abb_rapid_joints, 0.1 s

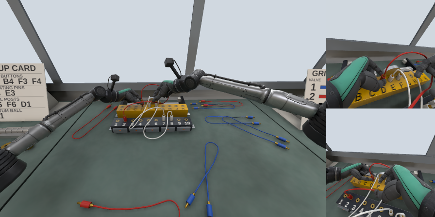R joints 104 33 -92 82 83 -35 68, 678 13 151, 0 69 -72, 100 0 0, 14, tips 15 26 124, 15 67 126, 7 43 74, -10 40 66, -22 39 60. L joints 79 31 -60 60 96 -39 25, 741 90 89, 2 -77 -63, -100 0 -4, 4, tips 16 -33 124, 16 -58 126, 7 -45 64, -10 -43 57, -22 -41 52. Torso joints 171. Base. Camera 191 -4 429, 81 -4 -58, -4 -100 1
T_ROB_R: MoveAbsJ [104.0,33.5,-91.8,81.8,82.7,-34.7,68.0], vmax, fine, tool0;
T_ROB_R: g_MoveTo 14.5;
T_ROB_R: Set_thumb [15.4,25.8,124.2];
T_ROB_R: Set_index [15.0,67.4,125.8];
T_ROB_R: Set_middle [6.7,43.2,73.6];
T_ROB_R: Set_ring [-10.0,40.5,66.0];
T_ROB_R: Set_little [-21.6,39.0,59.8];
T_ROB_L: MoveAbsJ [78.7,31.3,-59.8,60.0,95.8,-39.1,24.9], vmax, fine, tool0;
T_ROB_L: g_MoveTo 3.8;
T_ROB_L: Set_thumb [16.1,-32.7,124.2];
T_ROB_L: Set_index [15.8,-58.0,125.6];
T_ROB_L: Set_middle [6.7,-44.9,63.8];
T_ROB_L: Set_ring [-10.0,-42.5,56.9];
T_ROB_L: Set_little [-22.2,-41.4,51.6];
Set_torso [170.9];
Set_base [0.0,0.0,0.0];

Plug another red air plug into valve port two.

T_ROB_R: MoveAbsJ [103.9,33.4,-91.8,81.7,82.7,-34.7,68.0], vmax, fine, tool0;
T_ROB_R: g_MoveTo 14.7;
T_ROB_R: Set_thumb [15.4,25.4,124.2];
T_ROB_R: Set_index [14.9,67.2,125.7];
T_ROB_R: Set_middle [6.6,43.5,73.3];
T_ROB_R: Set_ring [-10.0,40.7,65.7];
T_ROB_R: Set_little [-21.2,39.2,59.3];
T_ROB_L: MoveAbsJ [78.6,31.1,-59.8,59.8,95.8,-39.1,24.8], vmax, fine, tool0;
T_ROB_L: g_MoveTo 0.0;
T_ROB_L: Set_thumb [16.5,-40.0,122.2];
T_ROB_L: Set_index [17.2,-50.2,123.3];
T_ROB_L: Set_middle [6.6,-44.9,63.9];
T_ROB_L: Set_ring [-10.0,-42.5,57.4];
T_ROB_L: Set_little [-21.9,-41.4,51.8];
Set_base [0.0,0.1,0.0];
